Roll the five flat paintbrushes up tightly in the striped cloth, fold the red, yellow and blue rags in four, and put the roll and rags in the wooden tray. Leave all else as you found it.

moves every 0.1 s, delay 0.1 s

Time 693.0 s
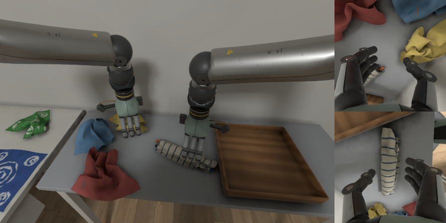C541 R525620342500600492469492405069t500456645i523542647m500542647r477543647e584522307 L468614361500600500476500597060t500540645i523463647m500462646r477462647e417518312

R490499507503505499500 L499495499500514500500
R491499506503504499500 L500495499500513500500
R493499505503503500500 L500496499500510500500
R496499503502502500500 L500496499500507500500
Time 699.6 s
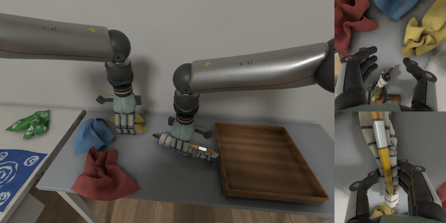C541 R515627348500600501460501408021t500472646i523512647m500511647r477510647e575526311 L467611361500600500505500600060t500540645i523463647m500462646r477462647e417515311

R500487521503494500500
R501493523504495499500
R502497524504494499500
R502498525504494499500
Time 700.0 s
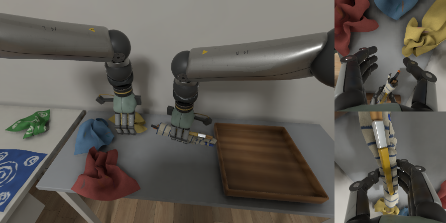C541 R515622357500600505468505405021t500472646i523512647m500511647r477510647e571524310 L467611362500600500505500600060t500540645i523463647m500462646r477462647e417515311

R502498524504494499500
R502498524504494499500e486501501
R503498524504494499500
R502498524504494499500
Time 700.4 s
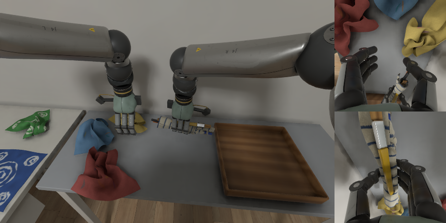C541 R516621369501599510477510403021t500472646i523512647m500511647r477510647e566524311 L467611361500600500505500600060t500540645i523463647m500462646r477462647e417515310

R502499524504494499500
R503498525504494499500
R503498524504494499500
R503502523504496499500
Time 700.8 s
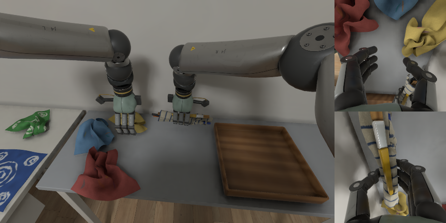C541 R516621380502599515487515402021t500472646i523512647m500511647r477510647e560526311 L467611361500600500505500600060t500540645i523463647m500462646r477462647e417515310

R502507521504497500500
R502514512502498500500e492521506
R502519501500499500500
R502519489496500501500
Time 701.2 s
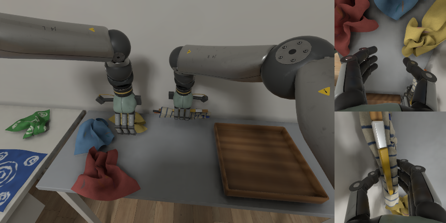C541 R517624389501598519492519402021t500472646i523512647m500511647r477510647e556532313 L467611361500600500505500600060t500540645i523463647m500462646r477462647e417515310

R501515482493500501500
R501511481491500501500
R500508483491500501500
R500505488493500501500
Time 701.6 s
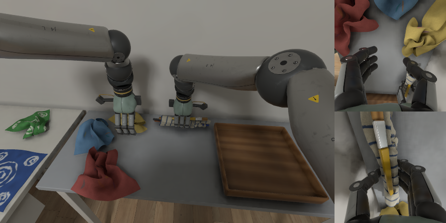C541 R517632383500600509492509401021t500472646i523512647m500511647r477510647e556537314 L467611361500600500505500600060t500540645i523463647m500462646r477462647e417515310

R500503492496500500500
R501501495498500500500
hold
hold
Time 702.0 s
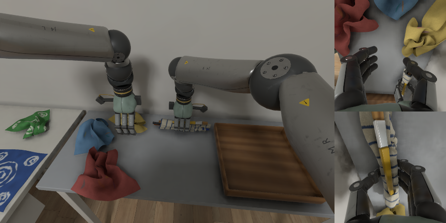C541 R517634380500600502492502400021t500472646i523512647m500511647r477510647e554538314 L467611361500600500505500600060t500540645i523463647m500462646r477462647e417515310

hold
hold
hold
hold
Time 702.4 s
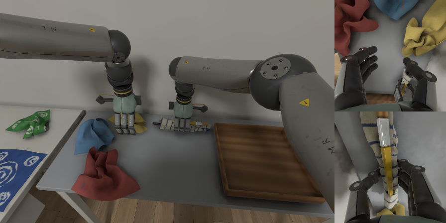C541 R517634380500600502492502400021t500472646i523511647m500510647r477511647e554538314 L467611361500600500505500600060t500540645i523463647m500462646r477462647e417515310

Rt500509498i500500499m500499499r500498499
Rt500498499i500513500m500513500r500512500
Rt500488499i500525500m500521500r500524500
Rt500484499i500522500m500526499
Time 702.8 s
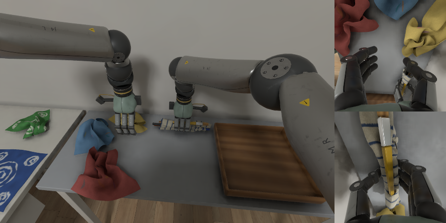C541 R517634380500600502492502400022t500473646i523514647m500513647r477514648e554538314 L467611361500600500505500600060t500540645i523463647m500462646r477462647e417515311

Ri500519500m500520500r500520499
hold
Rm500506500
Rt500498500i500502499
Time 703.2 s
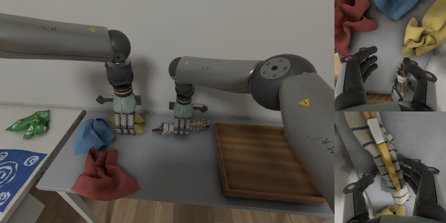C541 R517634380500600502492502400062t500459645i523539647m500539647r477538647e554538314 L467611361500600500505500600060t500540645i523463647m500462646r477462647e417515310

R501499499
hold
hold
hold
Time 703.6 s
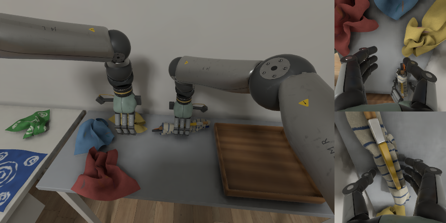C541 R517634380500600502492502400066t500458645i523541646m500541647r477541647e554538314 L467611361500600500505500600060t500540645i523463647m500462646r477462647e417515310

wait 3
R501498498
R501496498
R501495498
R501493499
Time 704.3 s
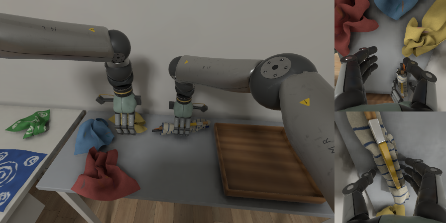C541 R517633380500600502492502400066t500458645i523541646m500541647r477541647e554538314 L467611361500600500505500600060t500540645i523463647m500462646r477462647e417515310

R501489499
R501486499
R501483498
R501482497
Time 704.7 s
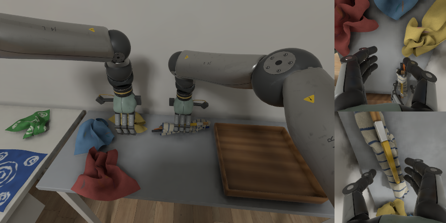C541 R517628380500600502492502400066t500458645i523541646m500541647r477541647e554536314 L467611361500600500505500600060t500540645i523463647m500462646r477462647e417515310

R501482497
R501485496
R500488496
R500492497
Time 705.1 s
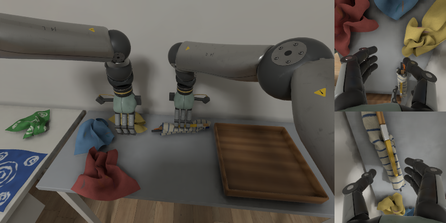C541 R517621379500600502492502400066t500457645i523541646m500541647r477541647e554531313 L467611361500600500505500600060t500540645i523463647m500462646r477462647e417515310

hold
hold
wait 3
R502499498
hold
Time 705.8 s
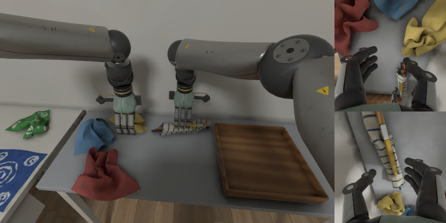C541 R517620379500600502492502400066t500457645i523541646m500541647r477541647e554530312 L467611361500600500505500600060t500540645i523463647m500462646r477462647e417515310

R501499498
hold
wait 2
Rt500498501i500505501m500502500r500504501
Rt500489503i500521501m500511502r500518501
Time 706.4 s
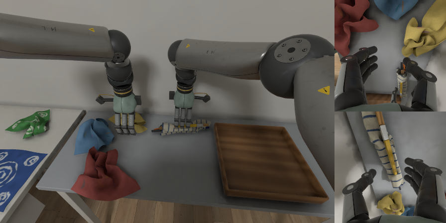C541 R517620379500600502492502400066t500457645i523541646m500541647r477541647e555530312 L467611361500600500505500600060t500540645i523463647m500462646r477462647e417515310

Rt500478503i500538497m500522502r500537497
Rt500475500i500546489m500527499r500553484
Rt500477498i500536486m500522498r500536487
Ri500520488r500519489
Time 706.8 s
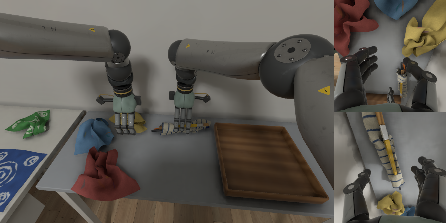C541 R517620379500600502492502400105t500439648i523577645m500562649r477578644e555530312 L467611361500600500505500600060t500540645i523463647m500462646r477462647e417515310

Rt500492498i500512491m500505499r500510492
Ri500508493
hold
Rt500502499m500496499
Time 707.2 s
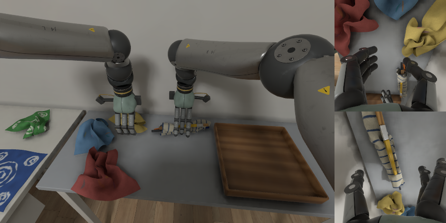C541 R517620379500600502492502400126t500426646i523600631m500574647r477600631e555530312 L467611361500600500505500600060t500540645i523463647m500462646r477462647e417515310

R502500498t500506500m500493500r500501499
R503500498t500509500m500490500
R503499498500499500500t500510500m500490500
R504499498t500509499m500490499
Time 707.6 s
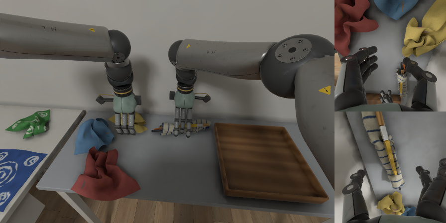C541 R517620379500600502492502400118t500431646i523602629m500566647r477602630e555530312 L467611361500600500505500600060t500540645i523463647m500462646r477462647e417515310

R505500498500499500500t500508499m500490499
R505500498500498500500t500506500m500490500
R505500499t500506500m500489500
R505499499500498500500t500507500m500489498
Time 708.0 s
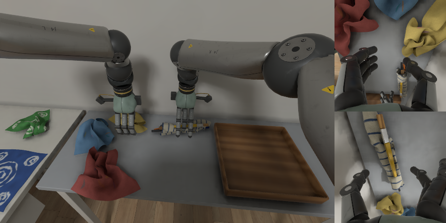C541 R519621379500600502494502400095t500441645i523602629m500553646r477602629e556530312 L467611361500600500505500600060t500540645i523463647m500462646r477462647e417515310

R505499498t500508500m500488493
R505500498499499500500t500509500m500489489
R504500498500499500500t500509499m500490487
R504500498500498500500t500509496m500490491
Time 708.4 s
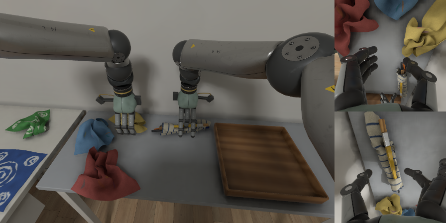C541 R521621379500600501496501400072t500448645i523602629m500538640r477602629e557529312 L467611361500600500505500600060t500540645i523463647m500462646r477462647e417515310

R505499498t500509492m500490495
R505499499500499500500t500509489m500492498
R505500499500498500500t500509487
R505500498t500509491m500497500
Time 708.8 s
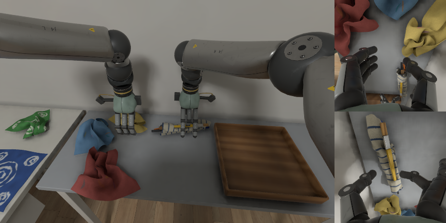C541 R522621379500600501498501400048t500460639i523602629m500526631r477602629e559529312 L467611361500600500505500600060t500540645i523463647m500462646r477462647e417515310

R505500498500499501500t500509495
R504499498500499501500t500507498m500499500
R504500498500498500500t500506500
R505500498t500501500i500499501m500496498r500499501
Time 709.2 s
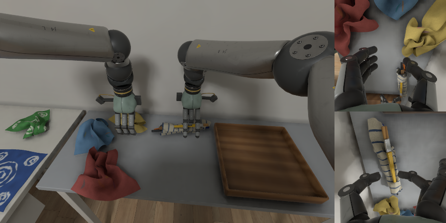C541 R524621379499600501500501400035t500471628i523602629m500523631r477602629e560529312 L467611361500600500505500600060t500540645i523463647m500462646r477462647e417515310

R505500499500499500500t500503501i500501500m500499500r500501500
R505499499500499500500t500502500m500501500
R505499498500498500500m500502501
R505500498
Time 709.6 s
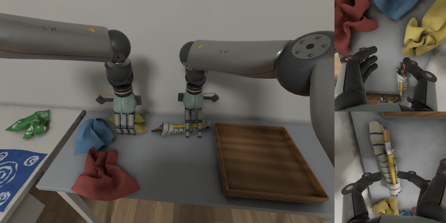C541 R526621379500600501503501400030t500474629i523603628m500522630r477603629e561529312 L467611361500600500505500600060t500540645i523463647m500462646r477462647e417515310

R504500498500499500500
R504500498499499500500
R504499498500498500500
R505500498500498500500
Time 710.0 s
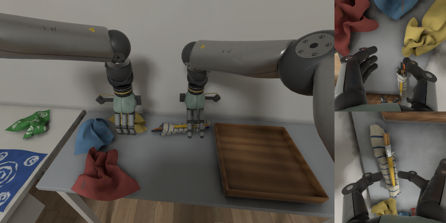C541 R527622379500600500505500400030t500475629i523603629m500523631r477602630e562528312 L467611361500600500505500600060t500540645i523463647m500462646r477462647e417515310

R505500499
R504500499500499500500
R504500498500498500500
R504499498
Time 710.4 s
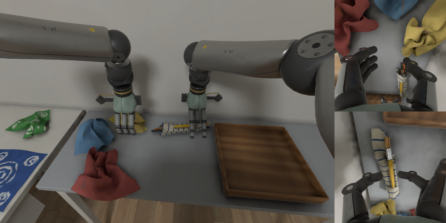C541 R529622379500600500507500400030t500475629i523603629m500523631r477602630e563528312 L467611361500600500505500600060t500540645i523463647m500462646r477462647e417515310

R504499498500499500500
R504500499500499500500
R503500499
hold
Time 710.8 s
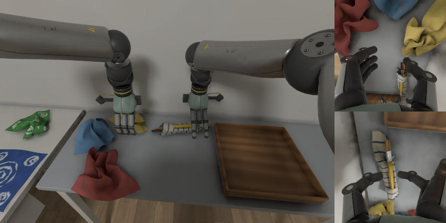C541 R530622379500600500509500400030t500475629i523603629m500523631r477602630e564528312 L467611361500600500505500600060t500540645i523463647m500462646r477462647e417515310

hold
R500500498
R500503498
R499507498
R498509499
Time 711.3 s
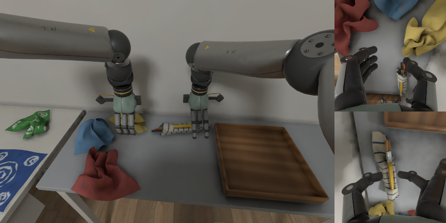C541 R530623379500600500509500400030t500475629i523603629m500523631r477602630e565528312 L467611361500600500505500600060t500540645i523463647m500462646r477462647e417515310

R497511499e497515504
R498513498
R498514498500499500500
R499514498
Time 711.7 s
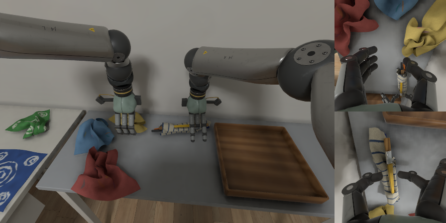C541 R529628378500600500509500400030t500475629i523603629m500523631r477602630e564533314 L467611361500600500505500600060t500540645i523463647m500462646r477462647e417515310

R499513498
R500511499
R501508499
R501504499
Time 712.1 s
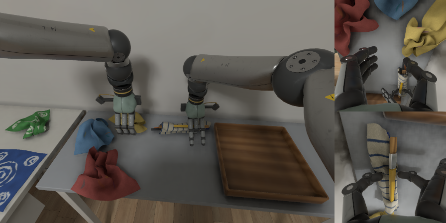C541 R529634378500600500510500401030t500475629i523603629m500523631r477602630e564536314 L467611361500600500505500600060t500540645i523463647m500462646r477462647e417515310

hold
hold
Rt500499502
hold
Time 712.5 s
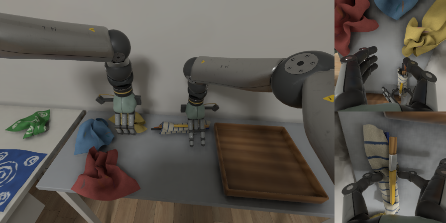C541 R529635379500600500510500401030t500476628i523603629m500523631r477602630e564537315 L467611362500600500505500600060t500540645i523463647m500462646r477462647e417515311

hold
hold
hold
Rt500498502
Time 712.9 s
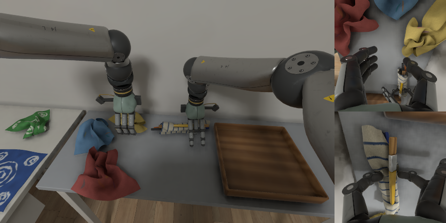C541 R529635379500600500510500401029t500476628i523603629m500523631r477602630e564537315 L467611362500600500505500600060t500540645i523463647m500462646r477462647e417515311

hold
hold
hold
Rt500498502
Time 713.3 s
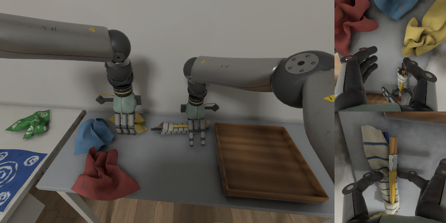C541 R529634379500600500510500401029t500476628i523603629m500523631r477602630e564537315 L467611362500600500505500600060t500540645i523463647m500462646r477462647e417515311

hold
Rt500497503
hold
hold
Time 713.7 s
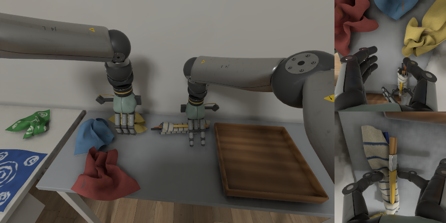C541 R529634379500600500510500401030t500476629i523603629m500523631r477602630e564537315 L467611362500600500505500600060t500540645i523463647m500462646r477462647e417515311

hold
hold
hold
Rt500497502
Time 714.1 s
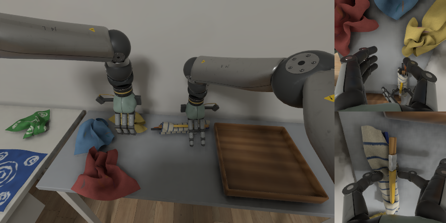C541 R529634379500600500510500401030t500476629i523603629m500523631r477602630e564537315 L467611362500600500505500600060t500540645i523463647m500462646r477462647e417516311

hold
hold
hold
hold
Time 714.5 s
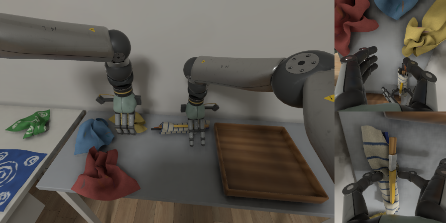C541 R529634379500600500510500401030t500476629i523603629m500523631r477602630e564537315 L467611362500600500505500600060t500540645i523463647m500462646r477462647e417516311

hold
hold
hold
hold
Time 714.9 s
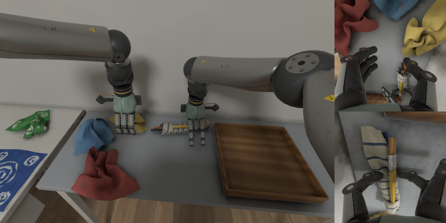C541 R529634379500600500510500401030t500475629i523603629m500523631r477602630e564537315 L467611362500600500505500600060t500540645i523463647m500462646r477462647e417516311

hold
R501502497t500499501m500499500
R501501496t500504500m500495500
hold
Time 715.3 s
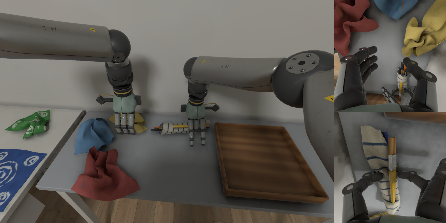C541 R529634379500600501510501401030t500475629i523603629m500523631r477602630e564537315 L467611362500600500505500600060t500540645i523463647m500462646r477462647e417516311

R501501496t500504500m500495500
Rt500503500m500495500
R501500496m500495500
R501500496t500503500m500495500
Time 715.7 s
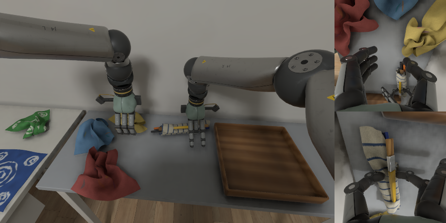C541 R529635378500600500510500401020t500479629i523603629m500517631r477602630e565536314 L467611361500600500505500600060t500540645i523463647m500462646r477462647e417515310

Rt500504500m500495500
Rt500504500m500495500
Rt500504500m500495500
Rt500504500m500499500
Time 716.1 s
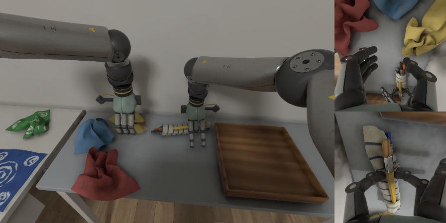C541 R529635377500600500510500401012t500482629i523603629m500512631r477602630e565536314 L467611361500600500505500600060t500540645i523463647m500462646r477462647e417515310

Rt500505500
hold
Rt500505500m500501500
Rt500504500
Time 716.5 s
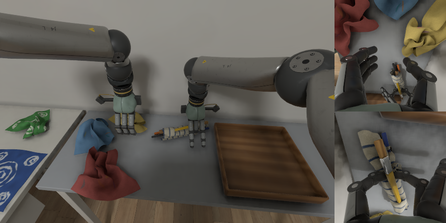C541 R529634377500600500510500401006t500487629i523603629m500510631r477602630e565536314 L467611361500600500505500600060t500540645i523463647m500462646r477462647e417515310

Rt500504500
Rt500504500
Rt500504500
Rt500504500
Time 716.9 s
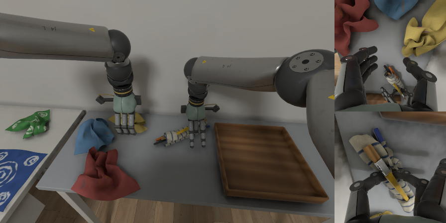C541 R529635377500600500510500401003t500491629i523603629m500511631r477602630e565536314 L467611361500600500505500600060t500540645i523463647m500462646r477462647e417515310

Rt500504500
Rt500500499m500498499
Rt500502498i500497502m500494498r500499501
Rt500502497i500494505m500493497r500495504
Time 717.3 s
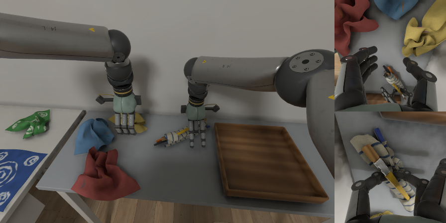C541 R529635377500600500510500401002t500493630i523603629m500512631r477602630e565536314 L467611361500600500505500600060t500540645i523463647m500462646r477462647e417515311

Ri500494505r500493506
Ri500494505r500493505
Rt500502499i500494505m500497499r500494505
Ri500493505m500498499
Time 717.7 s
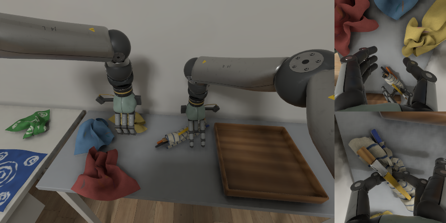C541 R529635377500600500510500401000t500492629i523597634m500510630r477595635e565536314 L467611361500600500505500600060t500540645i523463647m500462646r477462647e417515310

Ri500496503
Ri500499501m500497499r500501499
Ri500499500m500498499r500502498
Ri500501499
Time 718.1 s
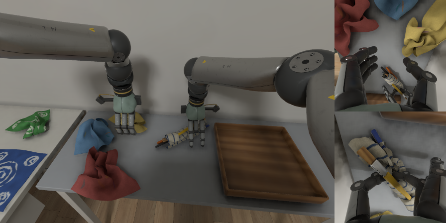C541 R529635377500600500510500401000t500492629i523592638m500510630r477592638e565536314 L467611361500600500505500600060t500540645i523463647m500462646r477462647e417515310

Ri500502498r500499500
Ri500499500r500497502
Ri500499501
hold
R501498499
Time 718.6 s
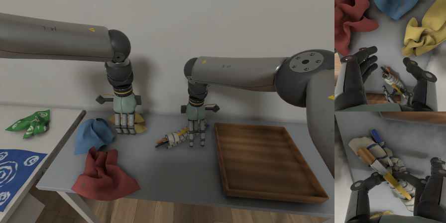C541 R529635377500600500510500401000t500492629i523591638m500510630r477591638e565536314 L467611361500600500505500600060t500540645i523463647m500462646r477462647e417515310

R501496499
R502494499i500501499
R503492500
R504490500
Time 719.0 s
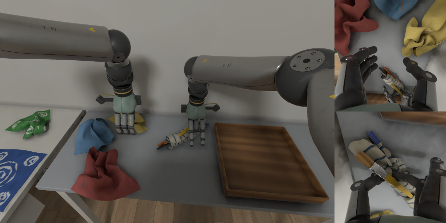C541 R529633377500600500510500401000t500492629i523591638m500510630r477590639e565536314 L467611361500600500505500600060t500540645i523463647m500462646r477462647e417515310

R504489501i500499500
R505490501
R505490502t500501499
R506490502
